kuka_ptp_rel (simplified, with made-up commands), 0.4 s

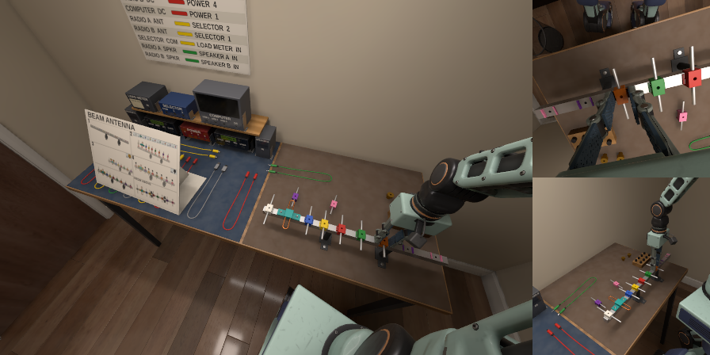R joints 19 12 21 135 -8 34 -7, 357 3 115, 0 0 -100, -27 96 0, 27. Torso joints 345. Head 33 52. Camera -17 176 675, 52 34 -78, 55 -84 0

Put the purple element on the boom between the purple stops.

PTP_REL {A1 0.29, A2 -3.09, A3 0.95, A4 -0.91, A5 2.42, A6 3.54, A7 -1.16}
